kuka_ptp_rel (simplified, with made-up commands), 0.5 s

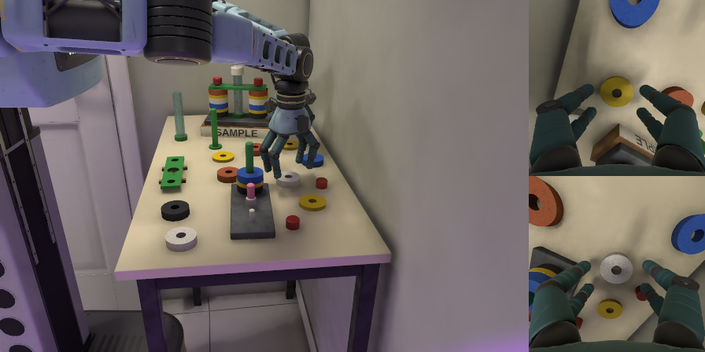R joints 88 -2 -110 59 -82 72 -154, 516 35 44, 0 0 -100, 83 55 0, 68, tips 18 -42 131, 19 42 131, -19 42 131, -19 -42 131. L joints 82 45 -99 83 -94 75 -108, 529 252 39, 0 0 -100, -83 -55 0, 59, tips 18 38 131, 19 -38 131, -19 -38 131, -19 37 131. Torso joints 688. Base. Camera 467 -795 424, -1 90 -44, 100 1 0

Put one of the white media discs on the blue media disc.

R: PTP_REL {A1 -3.10, A2 -1.05, A3 -1.38, A4 -2.27, A5 -1.46, A6 -2.43, A7 -0.50}
R: GRIP(51.3)
R: SET_thumb({thumb_x 0.0, thumb_y 9.8, thumb_z 0.0})
R: SET_index({index_x 0.0, index_y -9.0, index_z 0.4})
R: SET_middle({middle_x 0.0, middle_y -8.2, middle_z 0.0})
R: SET_ring({ring_x 0.0, ring_y 8.4, ring_z 0.0})
L: PTP_REL {A1 0.01, A2 0.02, A3 -0.01, A4 0.05, A5 -0.01, A6 0.00, A7 0.03}
L: GRIP(59.4)
